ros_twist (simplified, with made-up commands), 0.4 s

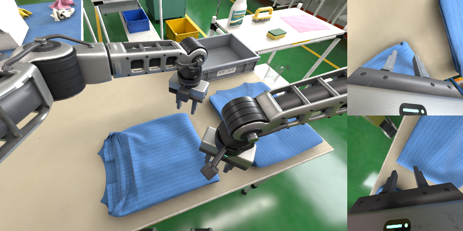R 275 -120 86, -1 0 -100, 45 89 0, 43. L 475 -44 87, 0 0 -100, -45 -89 0, 43. Base. Head 0 53. Camera 114 0 517, 60 0 -80, 0 -100 0

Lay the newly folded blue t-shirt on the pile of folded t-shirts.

right_twist: {linear: {x: -0.004, y: -0.001, z: -0.009}, angular: {x: -0.02, y: 0.00, z: -1.32}}
right_gripper: {position: 0.040}
left_twist: {linear: {x: -0.001, y: 0.000, z: -0.011}, angular: {x: 0.00, y: 0.00, z: -1.31}}
left_gripper: {position: 0.040}
cmd_vel: {linear: {x: 0.000, y: 0.000}, angular: {z: 0.000}}
head: {pan: 0.00, tilt: 0.00}
